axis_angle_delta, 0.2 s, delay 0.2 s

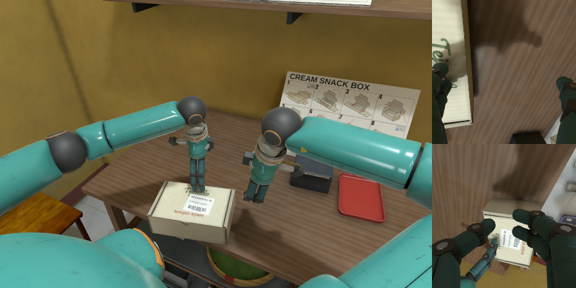R 453 -168 179, 25 22 -94, -96 -5 -27, 20, tips 0 -19 146, 12 18 147, -12 18 146. L 575 -2 112, 24 1 -97, 97 5 24, 126, tips 0 75 146, 12 -74 146, -12 -74 146. Base. Camera -38 -223 676, 77 22 -59, 25 -97 -4

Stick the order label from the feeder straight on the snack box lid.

right position: 0.0 0.0 -0.1; rotation: 0.07 0.99 0.08 0.1; gripper: 2.0; thumb: 0.0 0.0 0.0; index: 0.0 0.1 0.0; middle: 0.0 0.1 0.1
left position: 0.4 0.3 -0.4; rotation: -0.39 -0.75 -0.53 0.1; thumb: 0.0 0.0 0.0; index: 0.0 0.0 0.0; middle: 0.0 0.0 0.0
base: 0.0 0.0 0.0
